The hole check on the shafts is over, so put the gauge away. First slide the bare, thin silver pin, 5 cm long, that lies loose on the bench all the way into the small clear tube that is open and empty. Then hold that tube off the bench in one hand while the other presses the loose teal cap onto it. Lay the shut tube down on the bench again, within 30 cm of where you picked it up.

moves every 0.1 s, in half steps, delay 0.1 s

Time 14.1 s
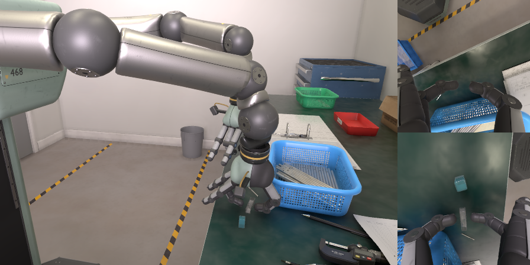C519 R533593394503598521408494538024t500478629i523598633m500519630r477602629e459501365 L532580444501600500567500574018t500519629i523400632m500483631r477400631e483491497

R496502501
R496502501i500504496
R494504499 Li500499499
hold
R494502499
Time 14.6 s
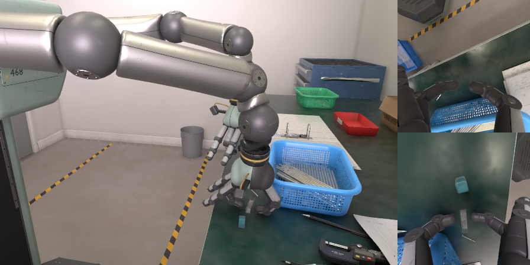C519 R533594394503598521408494538024t500478629i523598633m500519630r477602629e459502366 L532580444501600500567500574018t500519629i523397629m500483631r477400631e483491497

R496502501i500504496
R496504501
R493506500
R494496499t500500501
Ri500504496
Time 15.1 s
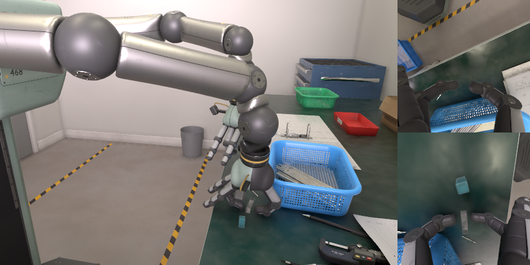C519 R533594394503598521408495538023t500479628i523598633m500519630r477602629e459503366 L532580444501600500567500574018t500519629i523398629m500483631r477400631e483491497

R496498501t500500501
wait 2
Ri500504496
Rt500503500i500505495m500497500
Rt500505500m500495500
hold
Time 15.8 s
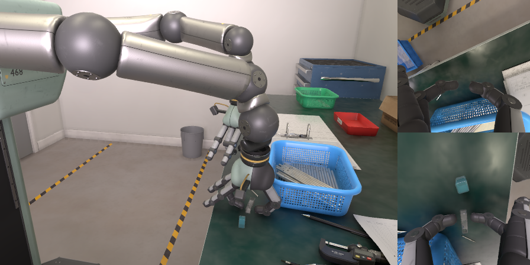C519 R533594394503598521408494538021t500479629i523597634m500518630r477602629e459503366 L532580444501600500567500574018t500519629i523398629m500483631r477400631e483491497

Rt500504500m500495500
Rt500503500m500495500
Rt500503500m500495500
Rt500503500m500495500
Rt500501500m500498500
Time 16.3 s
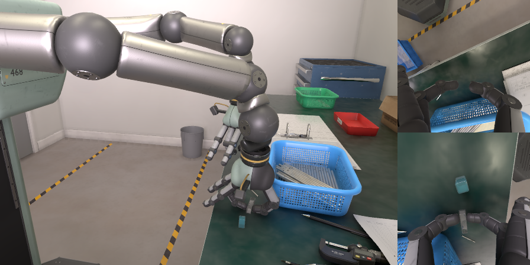C519 R533594394503598521408494538010t500484629i523598633m500511631r477602629e459503366 L532580444501600500567500574018t500519629i523398629m500483631r477400631e483491497

Rt500505497i500504497m500491495r500498502
Rt500511492i500501499m500481486r500494505
Rt500517488i500497502m500474479
R494498499t500516489i500493505m500476481r500494505
Rt500517489i500494505m500474481r500494505
Ri500493505r500494505
